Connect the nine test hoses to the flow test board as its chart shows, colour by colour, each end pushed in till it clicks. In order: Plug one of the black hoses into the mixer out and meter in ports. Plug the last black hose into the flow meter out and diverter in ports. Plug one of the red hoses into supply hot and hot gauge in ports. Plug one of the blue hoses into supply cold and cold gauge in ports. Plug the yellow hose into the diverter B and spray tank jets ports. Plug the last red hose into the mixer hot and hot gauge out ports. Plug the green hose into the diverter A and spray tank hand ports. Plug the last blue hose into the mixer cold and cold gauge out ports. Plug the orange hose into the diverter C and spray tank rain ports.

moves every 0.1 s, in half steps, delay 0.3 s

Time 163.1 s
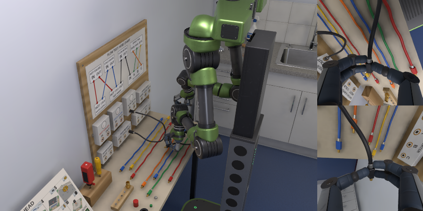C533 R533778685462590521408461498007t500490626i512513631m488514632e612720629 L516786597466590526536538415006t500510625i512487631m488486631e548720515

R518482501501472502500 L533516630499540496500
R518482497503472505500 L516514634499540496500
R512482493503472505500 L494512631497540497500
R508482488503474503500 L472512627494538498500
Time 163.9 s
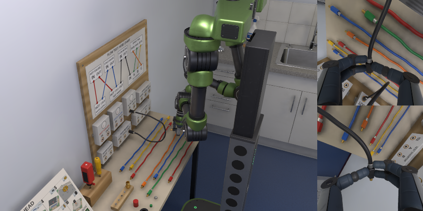C533 R538771685454588509415459468007t500490626i512513631m488514632e617717622 L522791640484592535496534406006t500510625i512487631m488486632e541724552

R476488462501476504500 L383508560483530508500
R469488456501476504500 L375508545481530509500
R462492450501478502500 L375512529478530512500
R458492444501480502500 L381514516477530514500
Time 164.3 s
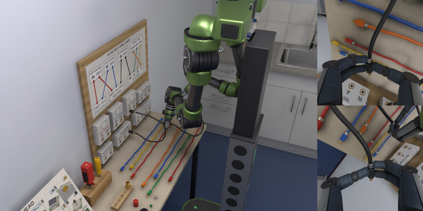C533 R535769680452587503421458456007t500490626i512513631m488514632e620716622 L506793655489595530477527406006t500510625i512487631m488486631e535720572

R460494445499482502500 L403514505480528513500
R467496455499486502500 L431510501485522510500
R480498469 L461506497490514507500
L482502497
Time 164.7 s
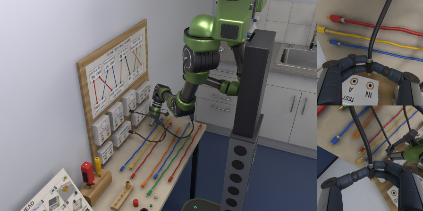C533 R529768672450587498427457447007t500490626i512513631m488514632e622716629 L485796659487597520460513409006t500510625i512487631m488486631e527713586

Lt500487492i500514491m500515490
Lt500490495i500512493m500513492
R501498496
R501498496500498500500
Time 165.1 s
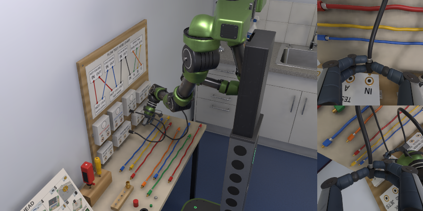C533 R526768668450587496429457444007t500490626i512513631m488514632e623717632 L480797659485598516454508412006t500510625i512487631m488486631e525711590

hold
hold
L487498502500502500500
L475496507499504498500
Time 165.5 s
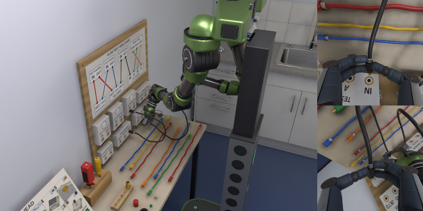C533 R526768668450587496430457444007t500490626i512513631m488514632e623717632 L480797659485598516454507412006t500511626i512487631m488487632e525711590

L465496513499506498500
L467496513
L470498512
L473498509
